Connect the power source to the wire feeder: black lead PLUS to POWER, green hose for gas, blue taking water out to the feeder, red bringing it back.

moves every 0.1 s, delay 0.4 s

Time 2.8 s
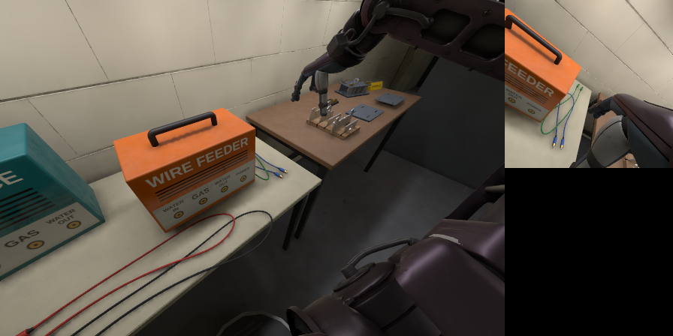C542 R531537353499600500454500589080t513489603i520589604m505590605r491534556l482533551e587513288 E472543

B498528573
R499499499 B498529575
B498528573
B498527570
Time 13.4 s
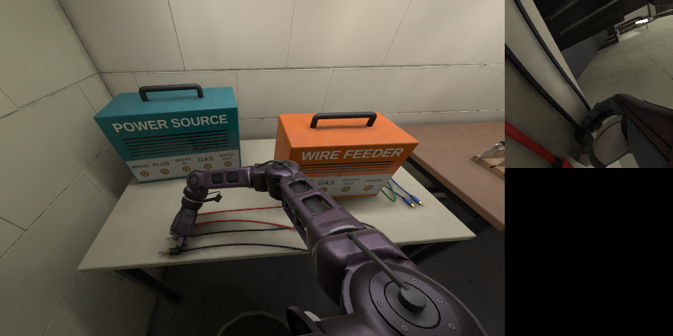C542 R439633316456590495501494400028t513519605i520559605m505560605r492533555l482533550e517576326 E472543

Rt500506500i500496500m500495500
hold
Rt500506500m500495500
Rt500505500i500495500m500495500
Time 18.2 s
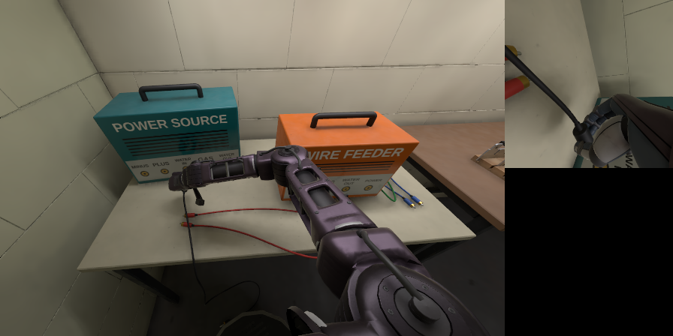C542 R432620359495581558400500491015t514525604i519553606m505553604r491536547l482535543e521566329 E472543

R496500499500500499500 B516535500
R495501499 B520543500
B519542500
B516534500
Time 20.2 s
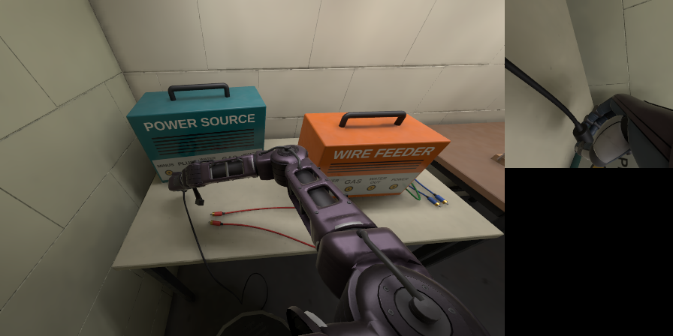C542 R431620359495581558400500491015t513525604i520553606m505554604r491536547l482535543e520566329 E472543

R498501517502498500500
R498500512501499500500
R498499507
R499499504t502527488m500489495
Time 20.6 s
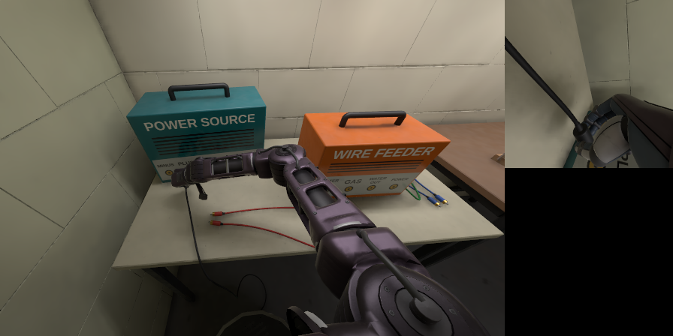C542 R431621365492580560401500488015t513525604i520553606m505554604r491536547l482535543e519566329 E472543

R499498501
R499497500
R500496499
R500495499
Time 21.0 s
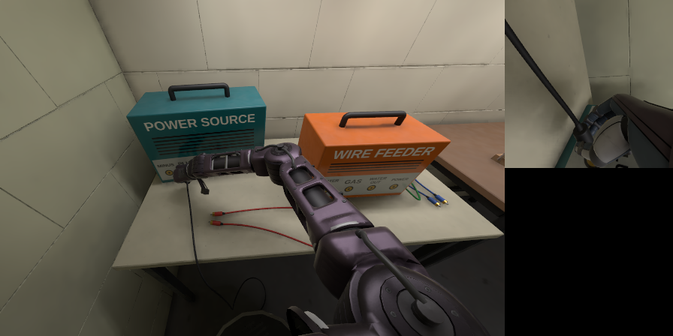C542 R431622371491578561401500486015t513525604i520553606m505554604r491536547l482535543e517564329 E472543

R500494499
R500494499
R500497499
R501499498
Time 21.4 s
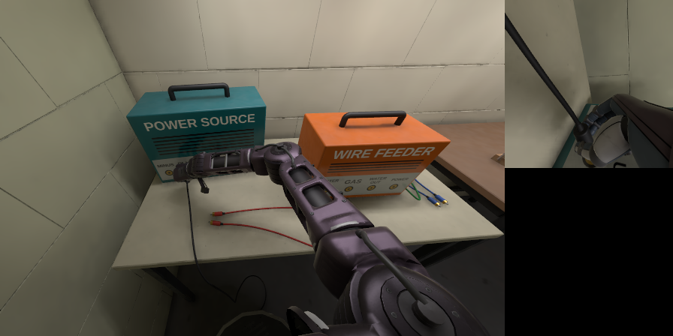C542 R431621372491578561401500486015t513525604i520553606m505554604r491536547l482535543e517564329 E472543

hold
hold
hold
hold
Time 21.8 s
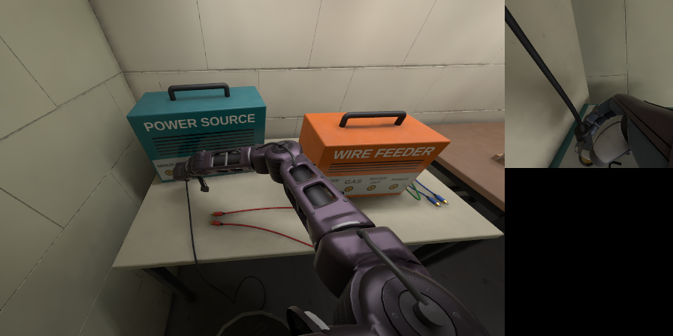C542 R431620372491578561401500486015t513525604i520553606m505554604r491536547l482535543e517563329 E472543

hold
hold
hold
R499499502t503532484i497480491m499486493
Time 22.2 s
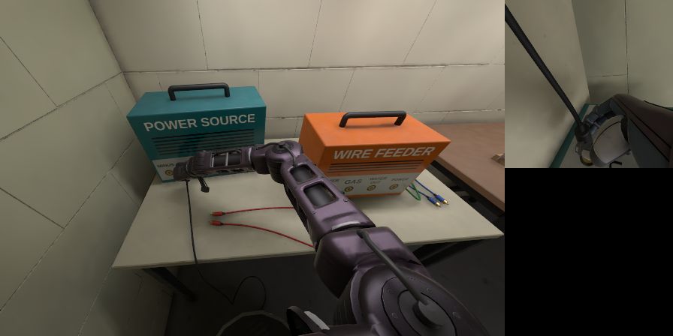C542 R431620372491578561401500486015t512526604i520553606m505554604r491536547l482535543e518563329 E472543

R498499506t507545469i495471485m499478488
R498498509t509547464i495469483m499476486
R499498509t509548462i493468482m499474485
R500499511t509548462
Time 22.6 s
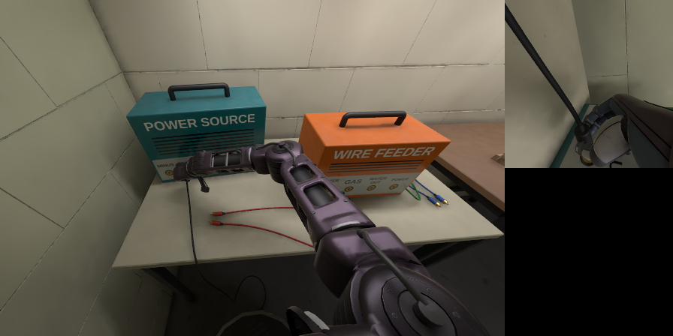C542 R431620372491578561401500486015t512526604i520553606m505554604r491536547l482535543e517563329 E472543

R501499512i494467481m499474484
R501499511
R502499513
R502499514
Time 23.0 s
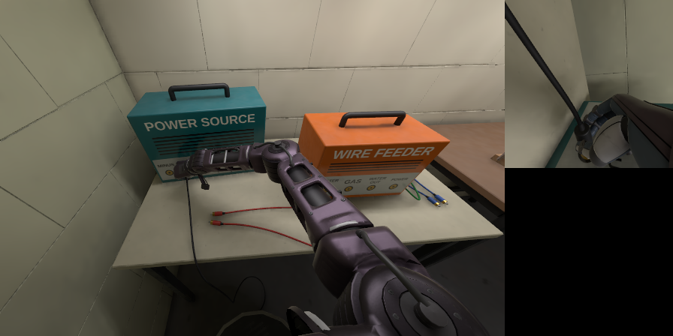C542 R431620375491579561401500485014t513527603i521552606m505554604r491536547l482535543e515562329 E472543

R502499515
R502499513
R503499510
hold
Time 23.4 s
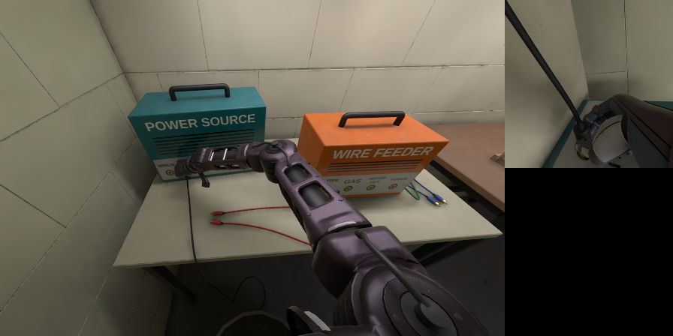C542 R430620377490579561401500485014t514527603i521553606m506554604r491536547l482535543e514562330 E472543

R503499509
hold
hold
R503499505t507546465i493468483m498475485e500494501
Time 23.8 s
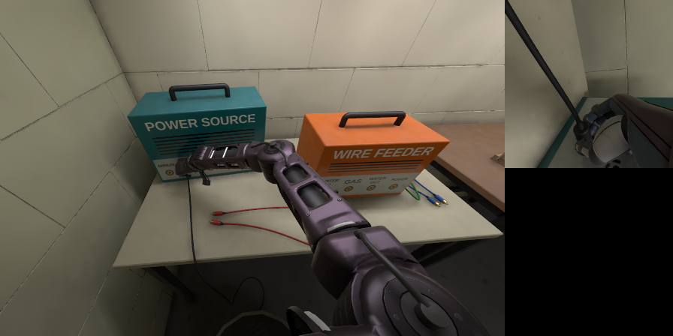C542 R430620379490579561401500484014t514527603i521553606m506554604r491536547l482535543e513562329 E472543

R503500501t506542473i494472486m498478488l500501500
R503500499t504536480i495475489m499481491
R503500498t503530486i495479491m499484493
R502500498t503527488i496480492m498486494
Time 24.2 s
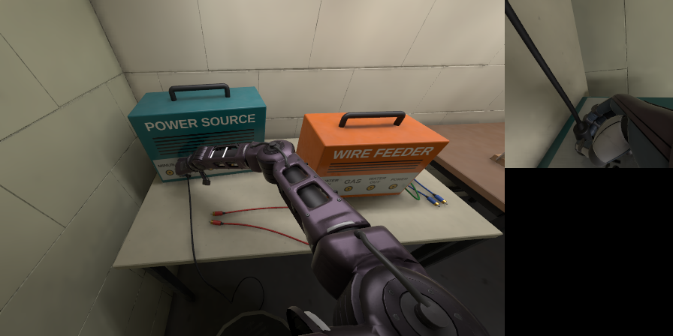C542 R430620379490579561401500484014t514527603i521553606m506554604r491536547l482535543e513562329 E472543

Rt504525489i498481493
Rt505524490i500482493m498487495
Rt504523491i497483494m499488495
Rt504522492
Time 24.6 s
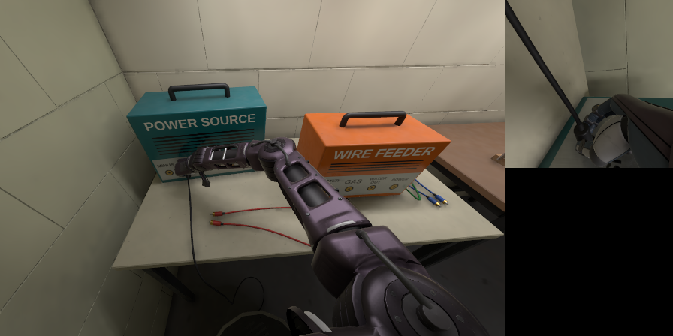C542 R431620377490578561401500485015t512527604i518554606m507554605r491536547l481536543e514561329 E472543

R500499499500500500500i497484494m499489496
hold
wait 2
R500499499
hold
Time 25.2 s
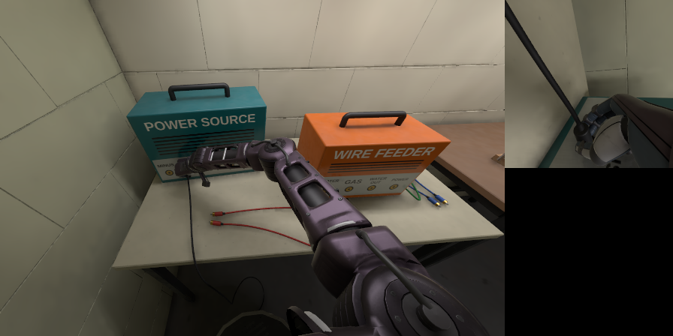C542 R431620378491578562401500485015t513526604i521553606m506554605r491536547l481536543e514561329 E472543

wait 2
Rt503516494i497489496m500493497
Rt501505499i499497499m500498499
Rt500499500i500501500m500501500
Rt500497500i500503500m500503500
Rt500495500i500506499m500505500
Rt500492500i499509499m500508500r500500503l500500502
Rt500495500i499506499r500498505l500499503
Ri499502499m500501500r501497505l501498505
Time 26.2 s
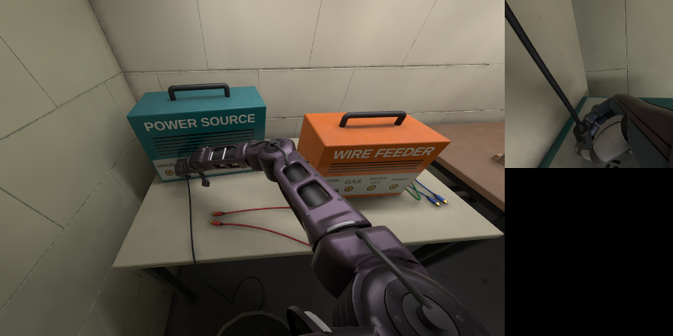C542 R430620378491578561401500485017t513525604i521555606m505555605r491536547l481536543e513561329 E472543

R500498497i500498500r500498504l500499503
R502493494500501500500i500498500r500501503l501498503
R506488490499502500500r500500503l501499503
R513484483497504499500r500500502
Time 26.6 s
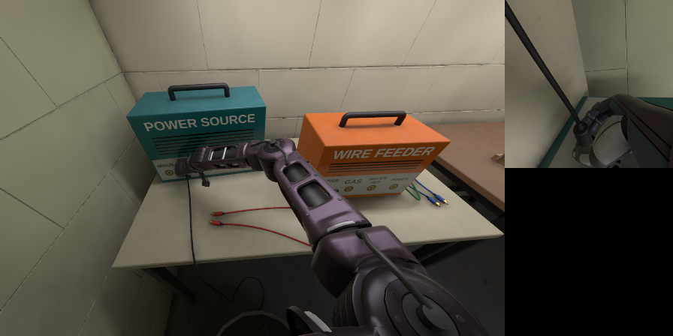C542 R430620378491578561401500485032t513518604i520563606m505562605r491536549l481535544e513561329 E472543

R522484477494507499500
R532486471491511499500
R541489466488515499500
R548492462485518500500e545494500
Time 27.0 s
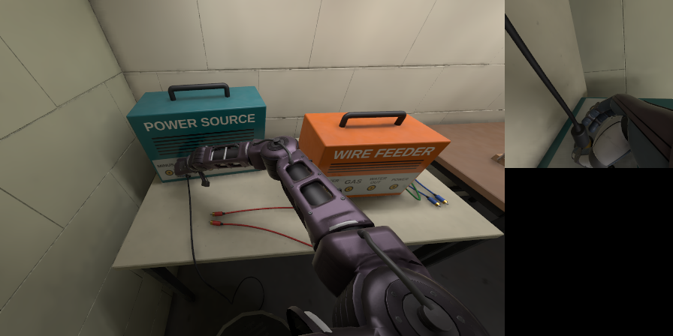C542 R432617376491579561401499487030t513518604i520561605m505561605r492534554l482533549e516560329 E472543

R552494459483519501500
R555495458483520502500
R555496458483520503500
R555496459484520504500
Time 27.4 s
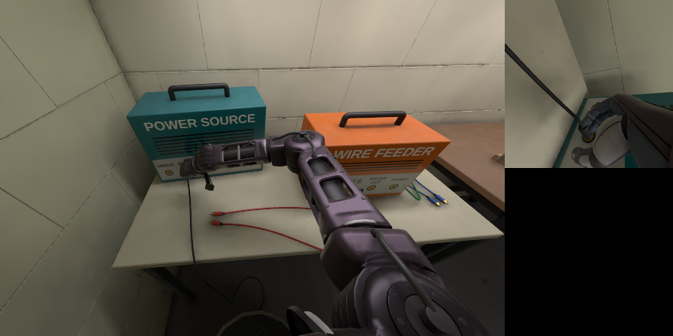C542 R444612365500585552400500501030t513518604i520561605m505561605r492534555l482533550e530557331 E472543

R553496460484519505500
R550496462485518505500e550496478
R546497465487516505500
R538498471489514505500
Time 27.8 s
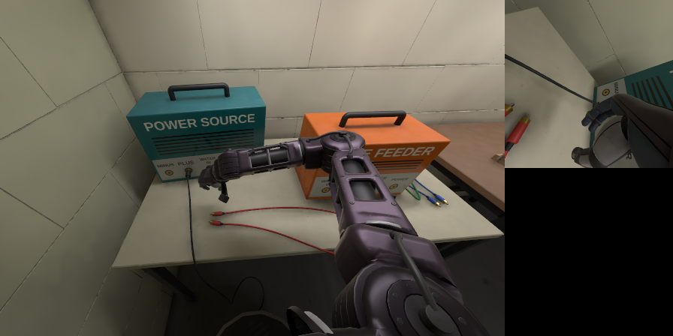C542 R466610348508595530404499528030t513518604i520561605m505561605r492534555l482533550e551556328 E472543

R530498477491511504500
R520500483494507503500
R512500489496504502500
R505500495
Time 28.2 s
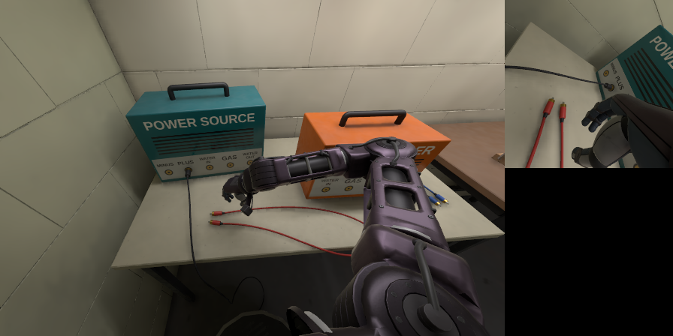C542 R486608332505599510414499551030t513518604i520561605m505561605r492534555l482533550e571555320 E472543

R501500498499501500500
hold
hold
hold
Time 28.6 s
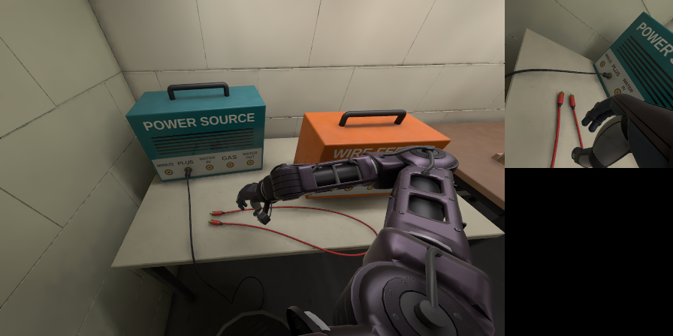C542 R495607325500600501421500561030t513518604i520561605m505561605r492534555l482533550e581555312 E472543

hold
R499500500
R499500501
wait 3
B497501500
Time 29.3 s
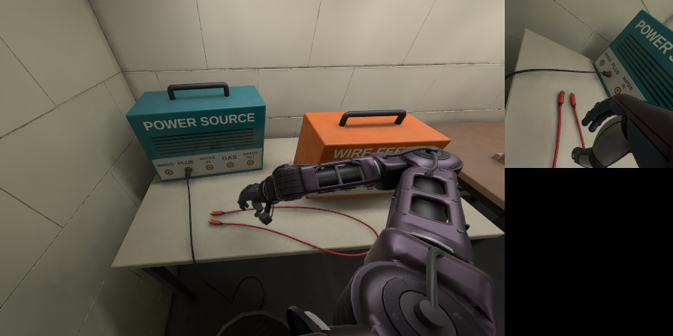C542 R496607324500600500421500562030t513518604i520561605m505561605r492534555l482533550e581555312 E472543

B488505500
B475511500
B463516499
B454519499
R500499497 B448522500
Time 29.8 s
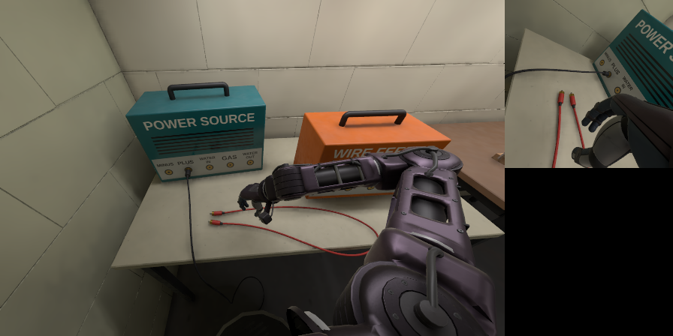C542 R496608325500600500421500562030t513518604i520561605m505561605r492534555l482533550e581555311 E472543

B444524500
B442525499
B444524499
B450521500
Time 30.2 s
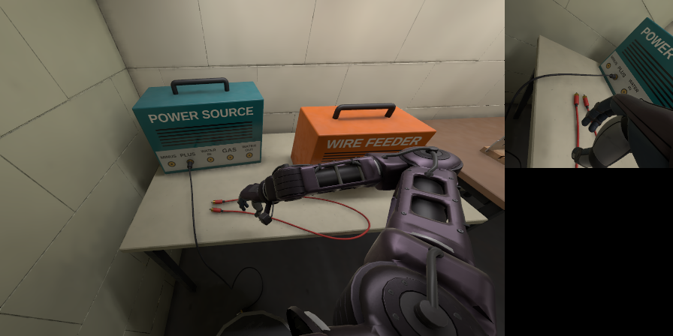C542 R496607324500600500421500562030t513518604i520561605m505561605r492534555l482533550e582555311 E472543

B457518500
B467514500
B477510500
B489504500
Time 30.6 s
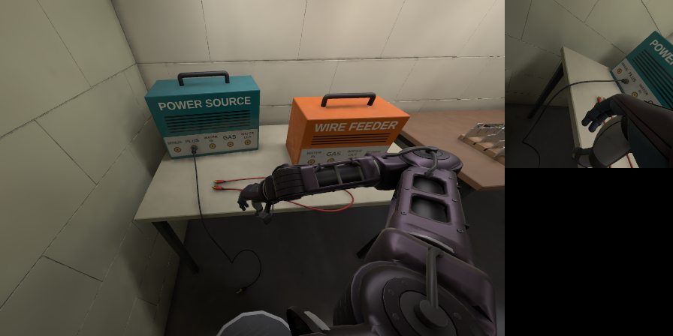C542 R496607325500600500421500562030t513518604i520561605m505561605r492534555l482533550e581555312 E472543

hold
hold
hold
hold
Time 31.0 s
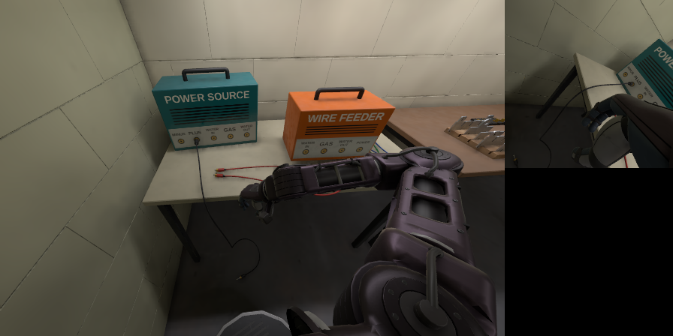C542 R496607325500600500421500562030t513518604i520561605m505561605r492534555l482533550e581555313 E472543

hold
hold
hold
hold
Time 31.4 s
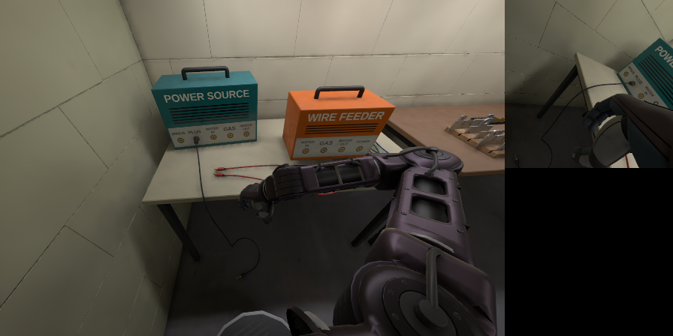C542 R496608324500600499421500562030t513518604i520561605m505561605r492534555l482533550e581555311 E472543

R499501499
R499505499e500504500
R499510499e502511499
R499513500e501515499
